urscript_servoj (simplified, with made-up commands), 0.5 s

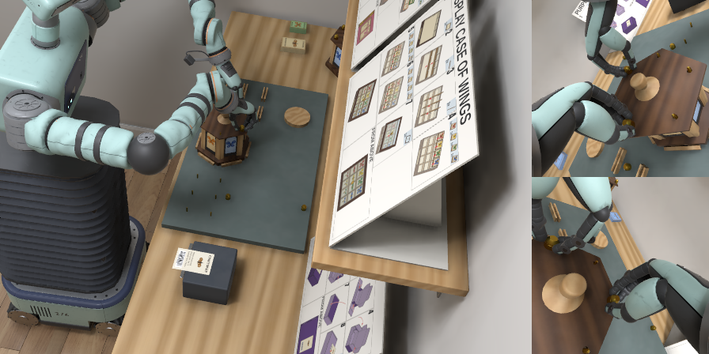R joints 101 41 -81 97 85 -73 82, 556 19 963, 0 0 -100, 90 43 0, 10, tips 13 27 104, 20 50 105, 6 50 105. L joints 106 70 -93 119 86 -53 64, 508 116 966, 0 0 -100, -83 56 -1, 8, tips 13 -28 105, 21 -48 106, 5 -49 106. Torso joints 203. Base. Camera 636 -1214 2199, 0 65 -76, 99 10 9
right: servoj([1.7712, 0.7135, -1.4054, 1.6957, 1.4793, -1.2767, 1.4304])
right: rq_move(222)
right: set_thumb([0.013, 0.027, 0.104])
right: set_index([0.020, 0.050, 0.105])
right: set_middle([0.006, 0.050, 0.105])
left: servoj([1.8479, 1.2135, -1.6189, 2.0729, 1.4993, -0.9335, 1.1132])
left: rq_move(229)
left: set_thumb([0.013, -0.028, 0.105])
left: set_index([0.021, -0.048, 0.106])
left: set_middle([0.005, -0.049, 0.106])
set_torso([0.203])
set_base([0.000, 0.000, 0.0000])

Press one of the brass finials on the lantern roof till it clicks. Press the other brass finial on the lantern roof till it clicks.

right: servoj([1.7806, 0.7188, -1.4010, 1.6994, 1.4941, -1.2842, 1.4296])
right: rq_move(226)
right: set_thumb([0.013, 0.028, 0.104])
right: set_index([0.020, 0.049, 0.105])
left: servoj([1.8568, 1.2168, -1.6162, 2.0742, 1.5158, -0.9402, 1.1084])
left: rq_move(241)
left: set_thumb([0.013, -0.030, 0.105])
left: set_index([0.020, -0.047, 0.106])
left: set_middle([0.005, -0.047, 0.105])
set_base([0.000, 0.000, 0.0004])
